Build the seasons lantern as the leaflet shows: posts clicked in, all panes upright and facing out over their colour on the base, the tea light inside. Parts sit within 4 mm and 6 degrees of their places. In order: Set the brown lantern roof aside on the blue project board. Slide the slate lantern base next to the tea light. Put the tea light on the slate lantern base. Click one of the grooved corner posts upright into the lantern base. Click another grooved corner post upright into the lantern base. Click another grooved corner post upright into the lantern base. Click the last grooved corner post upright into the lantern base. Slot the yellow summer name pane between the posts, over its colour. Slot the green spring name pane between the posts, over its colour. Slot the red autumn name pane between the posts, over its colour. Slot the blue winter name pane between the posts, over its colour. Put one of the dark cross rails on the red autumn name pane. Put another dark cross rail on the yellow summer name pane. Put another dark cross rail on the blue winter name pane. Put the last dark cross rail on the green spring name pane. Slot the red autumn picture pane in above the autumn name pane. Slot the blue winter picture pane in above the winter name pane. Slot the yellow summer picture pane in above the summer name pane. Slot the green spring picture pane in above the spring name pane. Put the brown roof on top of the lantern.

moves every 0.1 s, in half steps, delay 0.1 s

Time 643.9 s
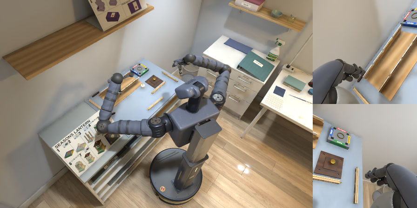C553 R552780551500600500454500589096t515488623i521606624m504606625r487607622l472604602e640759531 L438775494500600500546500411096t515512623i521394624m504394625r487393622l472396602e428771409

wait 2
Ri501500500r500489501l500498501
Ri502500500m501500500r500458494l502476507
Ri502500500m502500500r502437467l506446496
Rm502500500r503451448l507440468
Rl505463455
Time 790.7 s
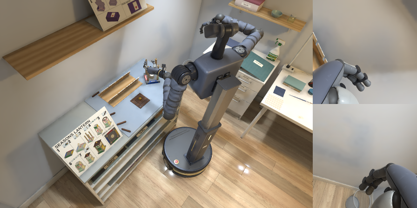C553 R614755645499600500445500584038t515520625i524573626m506573625r490540566l479539559e698713586 L494777568475500597596487525037t515479625i524427626m506427626r490460566l479461560e533795452

R496500499 L496500497 B500500530
B500500536
B500500541
B500500546
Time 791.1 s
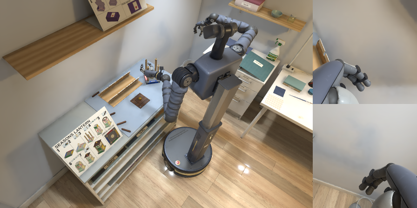C553 R599755645499600499438500578038t515520625i524573626m506573625r490540566l479539559e688713594 L486777558467500594593487533037t515479625i524427626m506427626r490460566l479461560e536795445

R498498499 B500500550
B500500555
B500500560
B500500564
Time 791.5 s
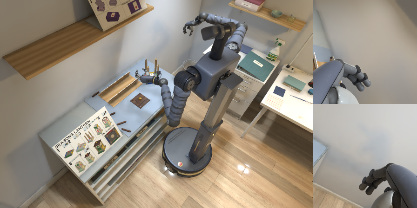C553 R575755643500600499427500568038t515520625i524573626m506573625r490540566l479539559e671713605 L476777540453500588588487546037t515479625i524427626m506427626r490460566l479461560e542795436

R498500499 L499498497 B500500568
B500500571
R499500497 B500500574
B500500577
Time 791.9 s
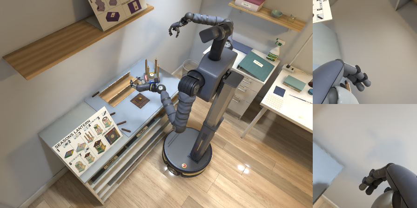C553 R543755634500600499415500552038t515520625i524573626m506573625r490540566l479539559e644713616 L467776513437500577577487563037t515479625i524427626m506427626r490460566l479461560e552795424

B500500580
B500500582
B500500584
B500500586
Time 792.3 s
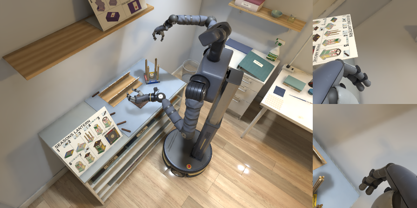C553 R509755615500600499405500531038t515520625i524573626m506573625r490540566l479539559e612713622 L463776480420500560560487579037t515479625i524427626m506427626r490460566l479461560e566795413

B500500587
R499498498 B500500587
B500500588
B500500588
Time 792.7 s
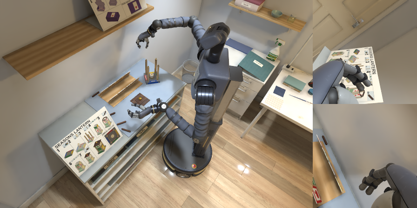C553 R477755586500600499400500506038t515520625i524573626m506573625r490540566l479539559e575713619 L468776444408500538538487592037t515479625i524427626m506427626r490460566l479461560e585795406

B500500587
B500500586
L502500499 B500500586
B500500584
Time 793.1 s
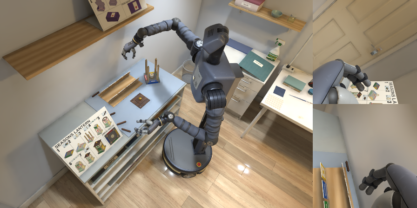C553 R454755550500600499402500480038t515520625i524573626m506573625r490540566l479539559e540713607 L482776410401500513513487598037t515479625i524427626m506427626r490460566l479461560e604795404

B500500582
B500500579
R502500502 B500500577
B500500574
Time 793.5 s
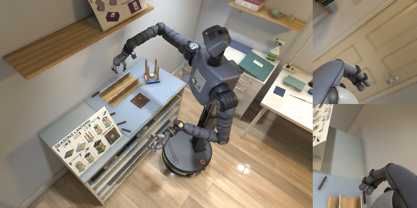C553 R443755517500600499409500460038t515520625i524573626m506573625r490540566l479539559e512713588 L500777386400500492492487599037t515479625i524427626m506427626r490460566l479461560e623795406

B500500570
B500500566
B500500562
B500500559
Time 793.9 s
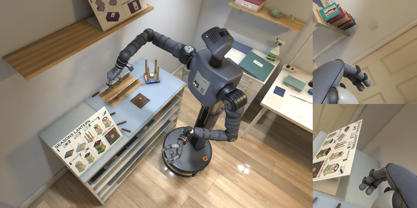C553 R439755477501600500421500439038t515520625i524573626m506573625r490540566l479539559e491713566 L525777364405500468468487594037t515479625i524427626m506427626r490460566l479461560e638795412

B500500554
L499500502 B500500549
B500500544
R499500502 B500500540
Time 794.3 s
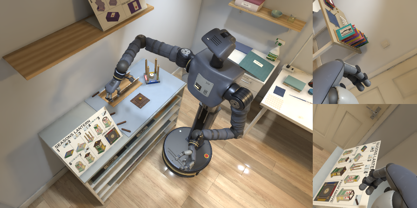C553 R442755450501600500432500427038t515520625i524573626m506573625r490540566l479539559e479713547 L545777353412500453453487587037t515479625i524427626m506427626r490460566l479461560e649795419

B500500534
R501500503 L498498499 B500500529
B500500523
L499500502 B500500517
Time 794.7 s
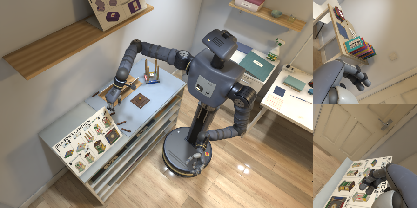C553 R445755435501600500439500421038t515520625i524573626m506573625r490540566l479539559e473713533 L558777348417500445445487583037t515479625i524427626m506427626r490460566l479461560e655795424

R498500503 L499500502 B500500511
B500500506
B505500502
B518500500
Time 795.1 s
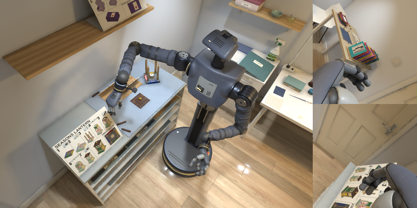C553 R447755428501600500443500418038t515520625i524573626m506573625r490540566l479539559e471713529 L564777346419500441441487580037t515479625i524427626m506427626r490460566l479461560e657795426

B534500500
B546500500
B548500500
B542500500
